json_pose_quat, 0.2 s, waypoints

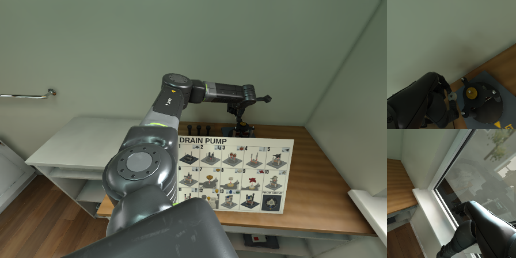R 443 -211 1308, 0 0 -100, 100 0 0, 96, tips 15 -12 123, 21 106 124, 4 106 125, -13 107 122, -28 104 102. L 517 583 987, 0 0 -100, -42 -91 0, 8, tips 17 -30 107, 18 -62 108, 6 -44 67, -10 -42 60, -22 -41 54. Base. Head 65 41. Camera 28 78 1487, 32 69 -65, 91 -42 0
{"right": {"position": [0.443, -0.211, 1.308], "rotation": [0.000, 0.707, 0.707, -0.001], "gripper": 0.096, "thumb": [0.015, -0.012, 0.123], "index": [0.021, 0.106, 0.124], "middle": [0.004, 0.106, 0.125], "ring": [-0.013, 0.107, 0.122], "little": [-0.028, 0.104, 0.102]}, "left": {"position": [0.517, 0.583, 0.987], "rotation": [0.002, 0.977, -0.213, 0.000], "gripper": 0.008, "thumb": [0.017, -0.030, 0.107], "index": [0.018, -0.062, 0.108], "middle": [0.006, -0.044, 0.067], "ring": [-0.010, -0.042, 0.060], "little": [-0.022, -0.041, 0.054]}, "base": [0.000, 0.000, 0.000], "head": [1.136, 0.712]}

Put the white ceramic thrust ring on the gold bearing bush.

{"right": {"rotation": [0.001, 0.707, 0.707, 0.000]}, "left": {"position": [0.551, 0.566, 0.987], "rotation": [0.000, 0.977, -0.213, 0.000], "gripper": 0.004, "thumb": [0.017, -0.032, 0.105], "index": [0.019, -0.057, 0.106], "middle": [0.006, -0.044, 0.066], "little": [-0.021, -0.041, 0.054]}}
